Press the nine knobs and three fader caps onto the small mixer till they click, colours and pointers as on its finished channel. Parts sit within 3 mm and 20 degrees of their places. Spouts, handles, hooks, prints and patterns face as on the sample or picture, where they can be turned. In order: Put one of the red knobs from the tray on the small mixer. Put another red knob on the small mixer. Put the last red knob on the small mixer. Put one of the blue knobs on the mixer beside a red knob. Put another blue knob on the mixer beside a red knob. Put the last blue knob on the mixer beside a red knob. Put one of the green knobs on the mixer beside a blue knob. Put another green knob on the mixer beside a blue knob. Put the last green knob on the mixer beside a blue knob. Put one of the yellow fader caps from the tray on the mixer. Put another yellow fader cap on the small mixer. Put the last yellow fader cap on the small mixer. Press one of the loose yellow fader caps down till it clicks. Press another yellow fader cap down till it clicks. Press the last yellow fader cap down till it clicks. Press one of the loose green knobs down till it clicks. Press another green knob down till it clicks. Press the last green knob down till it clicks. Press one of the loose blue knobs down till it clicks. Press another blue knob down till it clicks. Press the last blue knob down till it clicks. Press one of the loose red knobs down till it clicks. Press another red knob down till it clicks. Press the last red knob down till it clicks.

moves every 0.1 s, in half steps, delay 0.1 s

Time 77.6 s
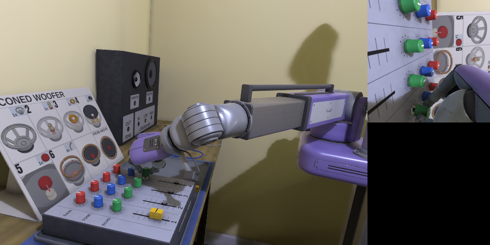C512 R486562393495572569400500493000t517534622i516561622m507533570r492529565l483531557e535523379

Rt500499500i500501500r500500501l500500501
Rr499500500l500500501
Rt500500499i500501500r500500499
Rt501500499i500501500r500500499
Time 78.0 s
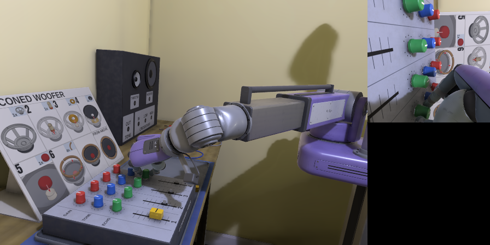C512 R486563393495572569400500493000t516532622i516562622m507533570r492529565l483531557e535524379

R500492500t501498500i500503501
R505482503t500493500i499507501m500500504r500500503l500500503
R518466514498502499500t499492500i499507500m500501506r499501505l500499506
R536458527497508497500t498495500m500502511r499501505l499501509
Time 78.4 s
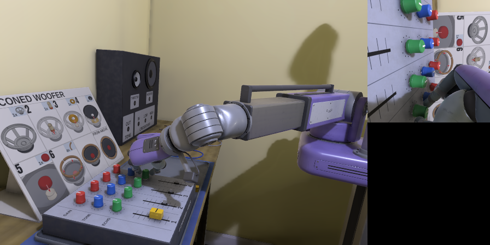C512 R486561393495572569400500493007t517528622i516567623m507533572r492529567l483531558e536521380

R560472544496514495500m500501505l500501505
R578492558496518495500m500500507r500501503l500501503
R588510565496520493500m500501506r500501503l500501502
R588522565496522493500r500501503l500501502
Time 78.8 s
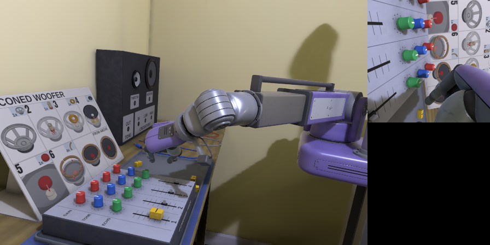C512 R499557402503574567400503502012t515525622i515570623m507534582r492530573l482531565e546517388

R583538562494522493500m500502504r500501503l500501502
R575550556494518493500r500501503l500501502
R555552541496514495500r500500503l500500504
R532548525499508496500l500500504
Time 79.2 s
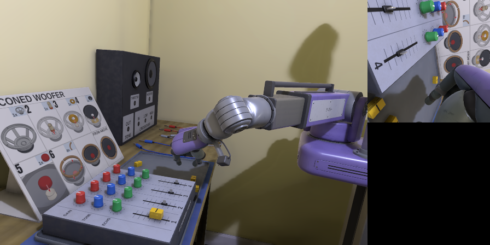C512 R515566413515576563401508515013t515525622i515570623m507536586r492531577l482533567e556523398

R513532511499504498500
R505516505
R501504502
hold
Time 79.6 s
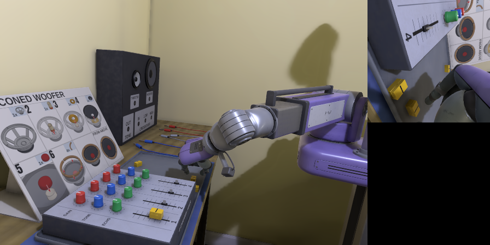C512 R518571415518576562402509517013t515525622i515570623m507536587r492531578l482532570e556527399

hold
hold
R501508502t500503500i500494499
R501518502t500507500i501492499
R501522502t500510500
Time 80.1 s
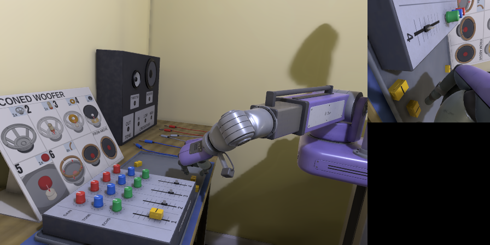C512 R518573415518576562402509517010t515526622i515567623m507536587r492531578l482532570e556529399

R502518501t500510500i501494499
Rt500504500i501495499
R500502500t500503500i500496499
Rt501504498i500501500m500500499r500500499l501500500
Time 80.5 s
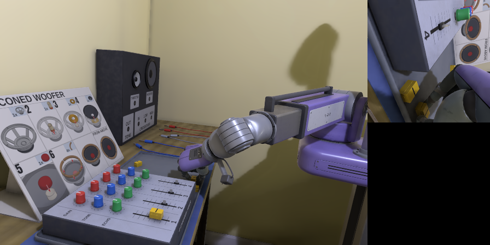C512 R518576415518576562402509517000t515534622i516561622m507536587r492531578l482532570e556531398

Rt502513495i501494499m500499496r500499496l501499497
Rt503518492i502487497m500498496l502499496
Rt502515494i502485496m500498496r500499496
R501494502t502516494i503480494m500498496r500499496l502499496
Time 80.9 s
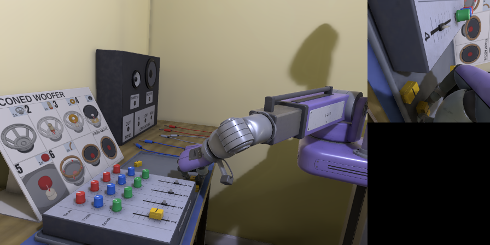C512 R518576415518576562402509517000t516538621i516562622m507535583r492530575l483531567e556531398

R501486502500498500500t501517494m500498496r500499496l501499496
R500466494500492500500m500499496r500499496l501499496
R498448484500484500500t502518493m500499496r500499496l501499496
R492442465498470501500m500499496r500499496
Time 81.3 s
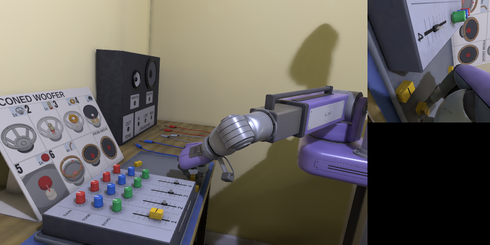C512 R518572414516576563401509514000t514538622i516561622m507533579r492529571l484530562e557526398

R486444450499456502500m500499496r500499496l500500498
R486456440501448502500m500499496r500499496
R485468438501446502500m500499496r500500496l500501499
R483478438501446502500
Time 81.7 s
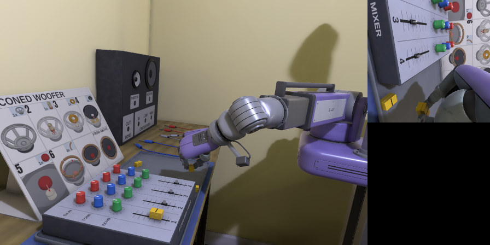C512 R514562404496576564402508484000t514538622i516561622m507532574r492528568l483530559e562518396

R484482440499444502500t504518492m500500497r500500497l500501499
R484486440499444502500
R484490440498444501500
R482492441498444501500
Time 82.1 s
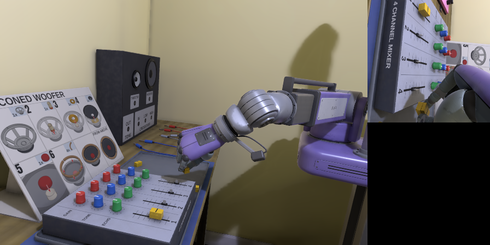C512 R510558391471576558415507449000t515538622i516561622m507532571r492528565l483531557e565516396

R482494441498444501500m500501499r499501498l501500500
R482496443497446503500
R482500443496444501500
R480502443498444501500
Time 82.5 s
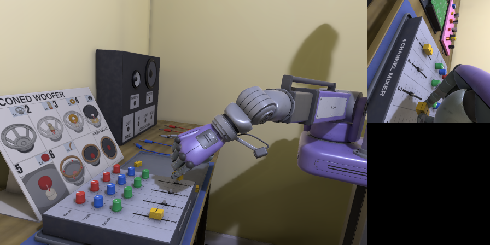C512 R506557378451576543440507420000t515538621i516561622m507533570r492528564l483531557e562516398

R480504443498446501500
R482508451496452501500
R486510462496462501500
R492510479498478501500
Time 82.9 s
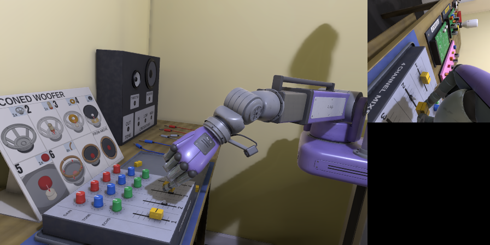C512 R502559366439576523471506404000t515538621i516561622m507533570r492529564l483531557e556517398

R496510493
hold
R501500502498498499500
hold
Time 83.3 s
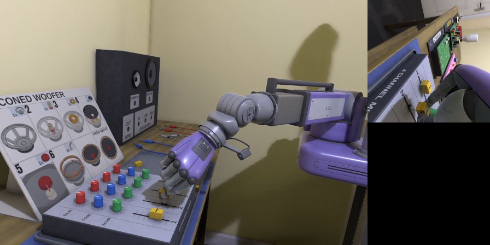C512 R501560364438576519477505403000t515538621i516561622m507533570r492529564l483531557e555518399

hold
hold
R501502504494504502500
R502504506488506503500
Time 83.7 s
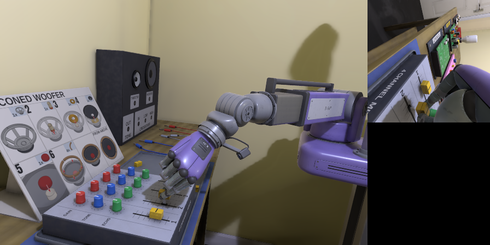C512 R501560364438577517477504403000t515538621i516561622m507533570r492529564l483531557e555519399

R502506506
R501508504496502501500
R500510500
R502510499
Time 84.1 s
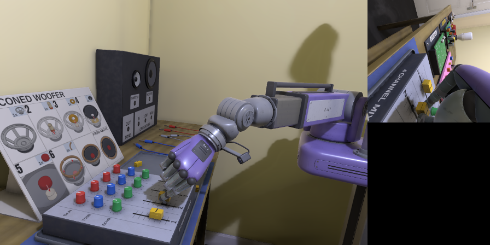C512 R501562365438577516475499403000t515538621i516561622m507533570r492529564l483531557e556521400

hold
hold
R501498502
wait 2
R501500502t502509497i501490498r500500499l500500501
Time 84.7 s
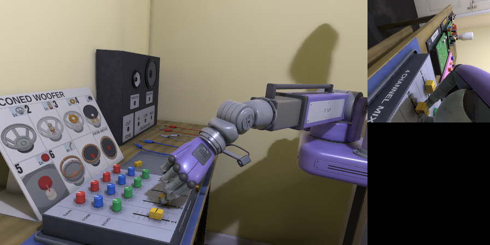C512 R501563365438577516475499403000t515538621i516561622m507533570r492529564l483531557e556522400

Rt499500500i500499500r500500499l499500500
R501500502t500499500i500501500r499500500l501500500
Rr499500500l501500500
Rt500500499i500501500r500500501
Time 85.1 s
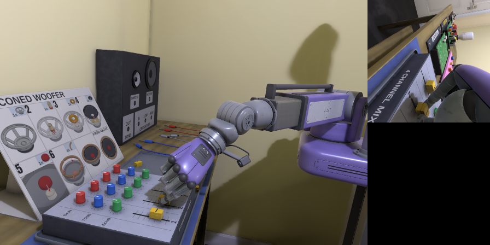C512 R501564365438577516475499403000t515536622i516562622m507533570r492528564l483531556e556522400

Rt501499499i500501500r501500500
R501492502t500495500i499505501m500500501l500500501
R500482506500498500500t500490500i499509500m500502505r500500503l500501505
R494468524500490500500i499506500m500501510r499502506l500499507
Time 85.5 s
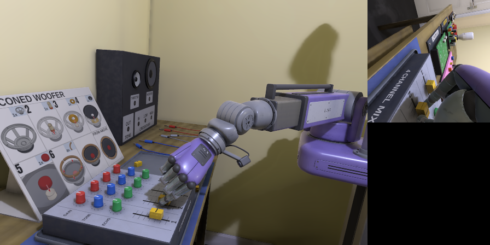C512 R501563365438577516475499403001t515533621i516566623m507533571r492528565l483531557e556521401

R485462545500480500500i499502500m500502512r499502509l500501507
R476468571500470500500i500499500
R470482587500462500500m500501503r500500505l500501503
R466494596500460500500m499501503r500501504l500501506
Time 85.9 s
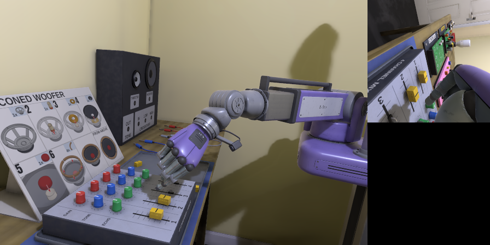C512 R497557375436577506491500400012t515526621i515570623m507535583r492530574l482531564e549517416

R464498597500458500500m499501504
R465500599500458500500l500501504
R465502599502456499500m500501502
R464506597502458499500
